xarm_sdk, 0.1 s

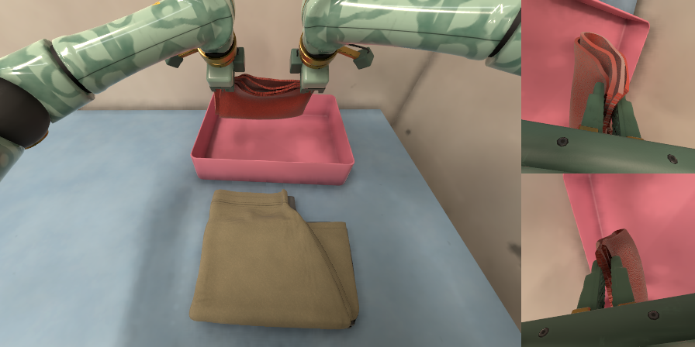R 675 -108 226, 59 -4 -81, -81 1 -59, 9. L 681 75 226, 59 -1 -81, 81 -2 59, 11. Base. Head 0 50. Camera 178 0 486, 64 0 -77, 0 -100 0
right.set_servo_cartesian([675.4, -107.7, 226.0, -144.1, -1.4, -91.5])
right.set_gripper_position(72)
left.set_servo_cartesian([680.7, 74.9, 226.3, 144.1, -0.2, 89.0])
left.set_gripper_position(82)
base.move(0.0, 0.0, 0.0)
head.move(-0.1, 50.0)

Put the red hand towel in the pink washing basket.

right.set_servo_cartesian([703.4, -105.7, 207.6, -139.6, -1.2, -92.1])
right.set_gripper_position(38)
left.set_servo_cartesian([710.7, 79.9, 207.9, 139.6, -0.3, 88.5])
left.set_gripper_position(47)
base.move(0.1, -0.2, 0.0)
